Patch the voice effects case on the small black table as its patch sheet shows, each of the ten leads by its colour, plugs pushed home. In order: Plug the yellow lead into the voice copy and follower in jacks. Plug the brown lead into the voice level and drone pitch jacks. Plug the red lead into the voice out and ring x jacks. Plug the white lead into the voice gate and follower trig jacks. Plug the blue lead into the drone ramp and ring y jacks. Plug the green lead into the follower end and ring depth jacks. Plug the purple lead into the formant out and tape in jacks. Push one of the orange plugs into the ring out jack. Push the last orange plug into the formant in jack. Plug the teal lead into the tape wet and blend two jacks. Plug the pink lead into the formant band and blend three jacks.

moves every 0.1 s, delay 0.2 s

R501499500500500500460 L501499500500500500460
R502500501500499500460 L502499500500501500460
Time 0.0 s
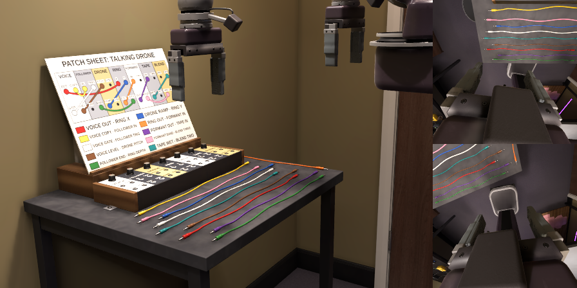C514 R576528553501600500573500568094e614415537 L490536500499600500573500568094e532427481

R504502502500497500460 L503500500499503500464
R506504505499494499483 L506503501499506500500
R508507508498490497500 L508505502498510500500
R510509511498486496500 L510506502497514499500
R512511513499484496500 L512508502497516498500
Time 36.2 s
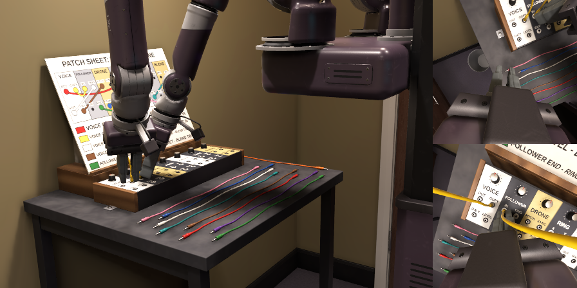C514 R456590541464593500502500600006e510476541 L452577499484591539593501536015e468456476

L501499500
R502499500
hold
hold
hold
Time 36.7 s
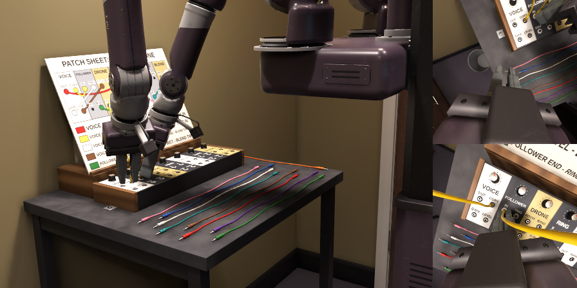C514 R456590541467594501502500600006e510475541 L451577499484591539593501536015e468456475

hold
R502499500500500500510
R502499500500500500509
hold
R501498500
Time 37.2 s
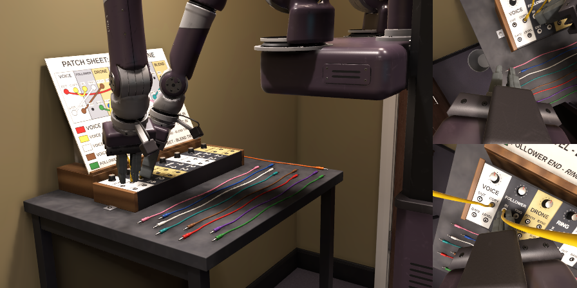C514 R456590541467594501502500600015e510475541 L451577499484591539593501536015e468456475

hold
R504498500
R508496500
R517492500
R526489500
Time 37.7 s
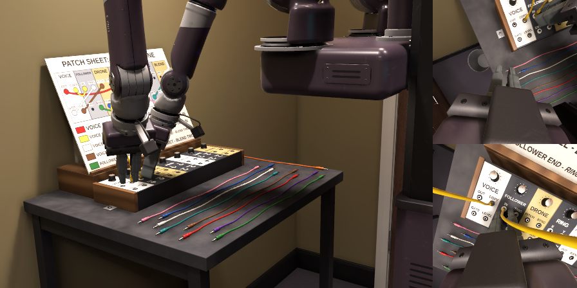C514 R457590541467594500503500600015e511474541 L451577499484591539593501536015e468456475

R534488499
R540487499
R540487500
R535489500
R526492500
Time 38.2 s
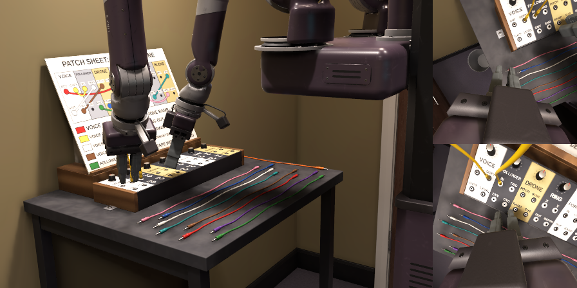C514 R475583540467594501502500600015e515462540 L451577499484591539593501536015e468456475

R514496500
Re568524501
Re567526501
Re567526501
Re567526501
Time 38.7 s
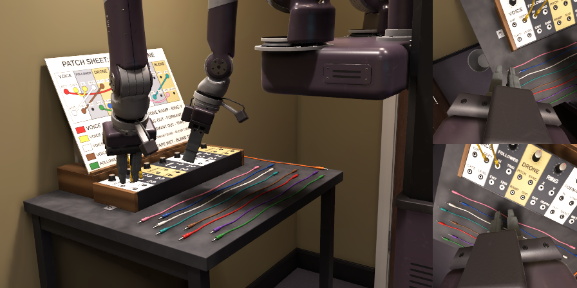C514 R482581540467594501502500600015e516458540 L451577499484591539593501536015e468456475

Re567526501
Re567526501
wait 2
R504500502500499498525 L503499500498501500525
R509500505501497497500 L504500499497503499500
R516499510501494494500 L507500498494506499500
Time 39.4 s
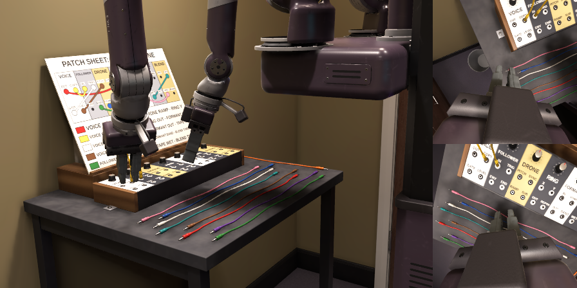C514 R482581540468595501502500600015e516458540 L451577499484591538593501535015e468456476

R522500514501491491500 L510501497491509498500
R527501517502489489500 L513502497488511498500
R530501519503488487500 L513502496487513498500
R531501520504487487500 L514501496486513499500
R531501520505487487500 L514502496486513500500
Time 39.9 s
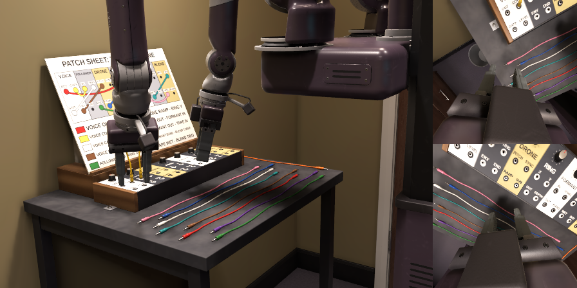C514 R493582547483599499487499599040e517456547 L456578497492596525598503520040e470454481

R531501519505487487500 L514502496486513501500
R531501519505487486500 L514502496485513501500
R530501519506487487500 L514502496485512501500
R530501519507487487500 L514502496485512501500
R529501518508487487500 L513502497485512501500
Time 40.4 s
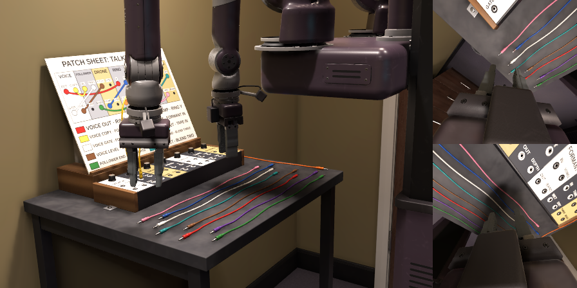C514 R509582557507600505462498592040e518456552 L462580495494600500600506494040e480455490

R529501518508488487500 L513501497485512502500
R529501518508488488500e497509499 L513501497485512502500
R530501518508487488500e495510499 L513502497486512503500
R531504518509487489500 L513503497486512503500
R532507518509488490500 L513504497486512504500
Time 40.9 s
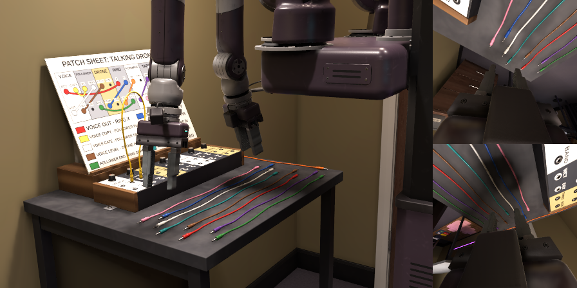C514 R525583567527594522440498580040e517460553 L469581493488596474595504470040e490460500

R534511520509489490500 L516509496486512504500
R535516521509490491500 L518515495486512505500
R534518520507491493500 L519519496488512505500
R530517517506492495500 L518519496491510504500
R522513511505495497500 L514515496494507503500
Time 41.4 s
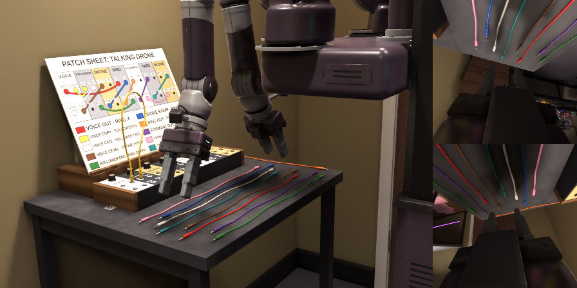C514 R543589578537583542424500566040e518473555 L477587492472584454586501449040e501472512

R514508506503497499500 L508509497496504502500
R507503502502498500500 L504504498499502501500
hold
hold
L501499500500500500500
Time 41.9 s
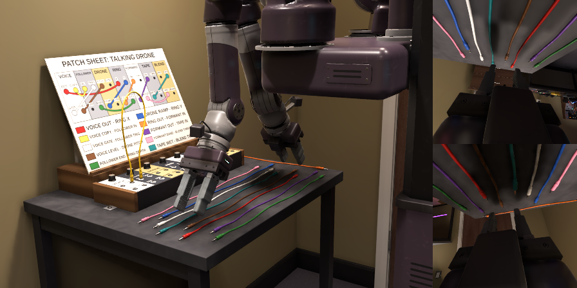C514 R552595583537579549420500560040e520480556 L482593491463579450580500441040e507479515

hold
hold
hold
L500500499
hold
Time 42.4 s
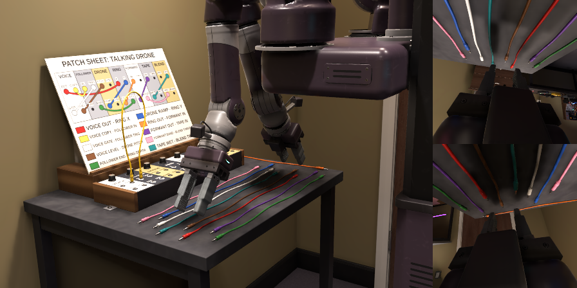C514 R551594583537579549420500560040e520480556 L482593491463579450580500441040e507479515

hold
hold
R502504499500500499474 L501505500500500500474
R503509499 L501511500
R503511500 L501513500
R503511500 L501512500
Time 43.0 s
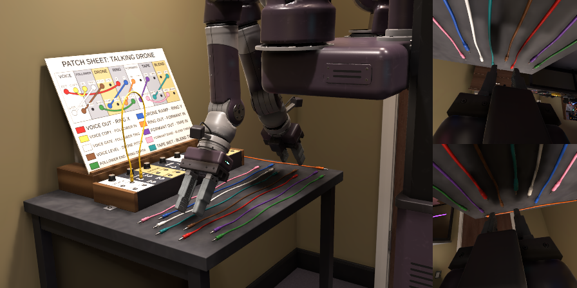C514 R552596582537578549420500560014e519483556 L482595491464579450580500441014e506482516

R502510499 L501509500
R501507499 L501505500
R501504499
R501503499
L500500500
